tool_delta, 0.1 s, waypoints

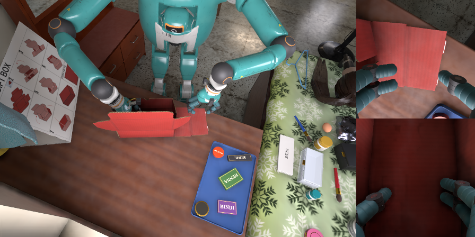R -118 774 442, 47 88 -1, 10 -6 -99, 71, tips 0 -44 144, 12 43 146, -12 44 145. L 139 723 466, -17 99 -3, 98 17 8, 56, tips 0 41 141, 12 -32 132, -12 -31 131. Base. Camera 796, 5 86 51, 100 -6 0

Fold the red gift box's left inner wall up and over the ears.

R494498510502500501505t500500500i500500500m500510501 L497513518499500501489t500490491i500501499m500503499 B500500500
